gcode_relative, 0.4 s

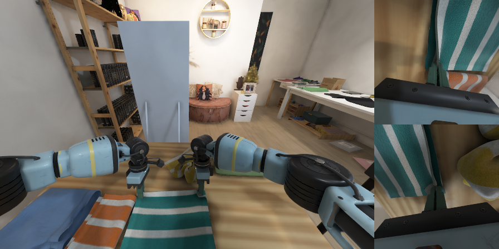R 549 -60 312, -26 0 -97, 97 0 -26, 2. L 530 190 313, -26 1 -97, -97 1 26, 3. Base. Head 0 29. Camera 214 0 815, 88 0 -48, 0 -100 0

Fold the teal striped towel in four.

T1 G91 G1 X0.7 Y-0.2 Z0.1 A0.0 B0.0 C0.0 S42.3
T2 G91 G1 X0.1 Y0.1 Z-0.9 A0.0 B-0.2 C0.0 S34.8
